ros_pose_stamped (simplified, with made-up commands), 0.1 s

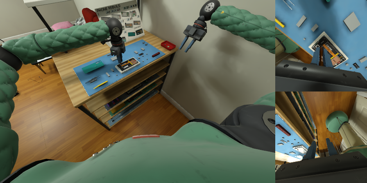R 614 -456 157, -21 45 -87, -91 -41 0, 34. L 690 -31 84, 0 0 -100, 84 -54 0, 12. Base. Camera 130 -22 510, 54 -13 -83, -24 -97 0
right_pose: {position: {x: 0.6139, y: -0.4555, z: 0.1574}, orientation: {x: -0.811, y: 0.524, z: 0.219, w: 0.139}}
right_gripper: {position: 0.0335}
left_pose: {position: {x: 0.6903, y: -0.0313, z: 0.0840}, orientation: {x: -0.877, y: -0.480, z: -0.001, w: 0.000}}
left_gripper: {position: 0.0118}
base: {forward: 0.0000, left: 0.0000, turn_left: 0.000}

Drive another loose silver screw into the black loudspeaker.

right_pose: {position: {x: 0.6142, y: -0.4556, z: 0.1572}, orientation: {x: -0.811, y: 0.524, z: 0.219, w: 0.139}}
left_pose: {position: {x: 0.6904, y: -0.0311, z: 0.0827}, orientation: {x: -0.966, y: -0.258, z: 0.000, w: 0.000}}
left_gripper: {position: 0.0002}
